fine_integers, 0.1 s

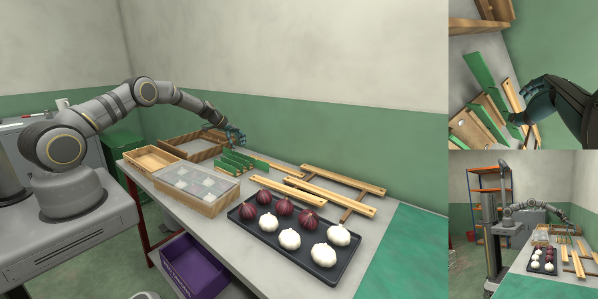R 696 30 849, 0 -50 -87, 100 0 1, 42, tips 13 12 105, 18 67 106, 3 66 105. Base. Camera 43 -596 1204, 62 69 -38, 73 -68 -4
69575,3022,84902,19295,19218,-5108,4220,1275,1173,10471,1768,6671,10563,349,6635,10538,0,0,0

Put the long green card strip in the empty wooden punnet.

69553,2984,84111,19298,19217,-5088,2389,1275,2173,10471,1767,5571,10563,349,5810,10534,-1,2,0
